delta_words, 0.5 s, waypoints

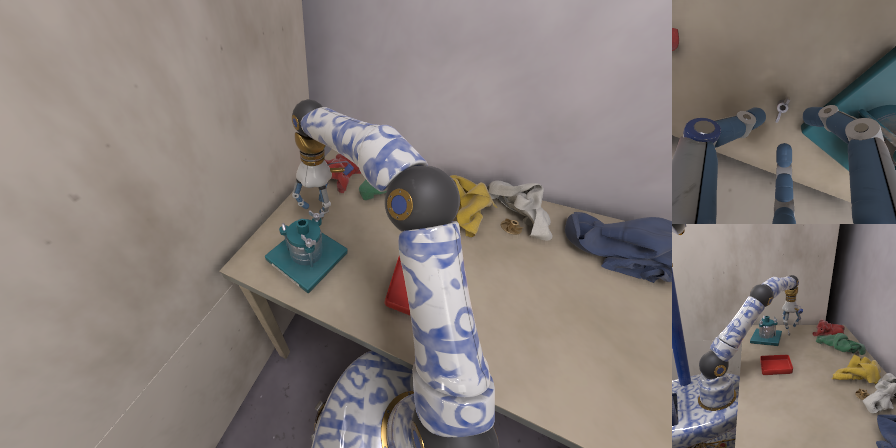R -57 485 531, 0 100 1, -43 1 -90, 43, tips 0 -30 147, 26 15 146, -25 15 147. Base. Camera 553, 0 73 68, 100 0 0

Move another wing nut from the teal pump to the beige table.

R right 2 up 85 near 29 cw 8 close 1t500500500i499499500m500500500
